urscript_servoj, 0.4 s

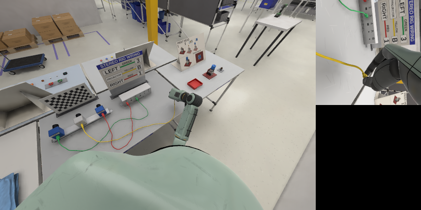R joints -10 16 109 39 -83 -90, 636 227 95, 63 14 -76, -13 99 7, 0, tips 17 43 148, 22 68 150, 8 54 76, -14 51 67. Torso joints 657. Base. Head 34 54. Camera 91 40 748, 49 32 -81, 55 -83 0
servoj([-0.1676, 0.2730, 1.9048, 0.6791, -1.4533, -1.5752])
rq_move(255)
set_thumb([0.017, 0.043, 0.148])
set_index([0.022, 0.068, 0.150])
set_middle([0.008, 0.054, 0.076])
set_ring([-0.014, 0.051, 0.067])
set_torso([0.657])
set_base([0.000, 0.000, 0.0000])
set_head([0.5850, 0.9421])

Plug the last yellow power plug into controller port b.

servoj([-0.1867, 0.3377, 1.8271, 0.8392, -1.5960, -1.7428])
set_thumb([0.021, 0.061, 0.142])
set_index([0.025, 0.051, 0.144])
set_ring([-0.013, 0.051, 0.067])
